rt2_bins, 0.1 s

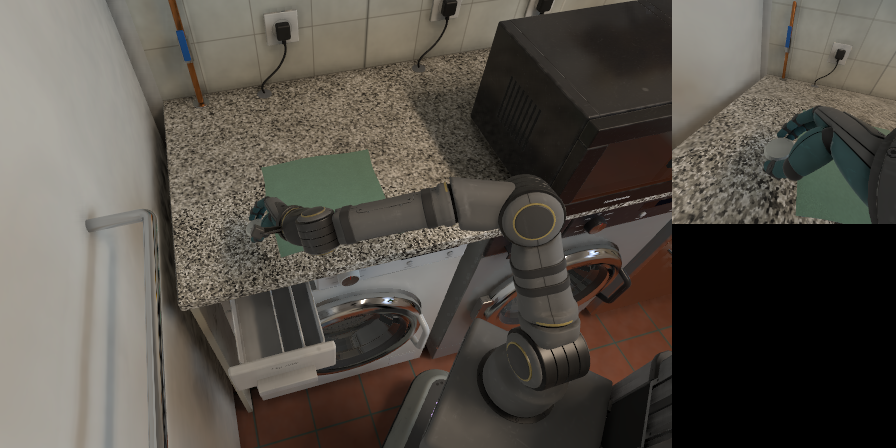R 625 37 969, 53 29 -80, 56 -82 8, 36, tips 13 15 104, 18 63 105, 4 64 105. Camera 227 422 1688, 29 -52 -80, -87 -49 0

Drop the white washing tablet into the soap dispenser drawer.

0 119 144 128 126 133 133 187 128 128 128 128 128 128 128 128 128
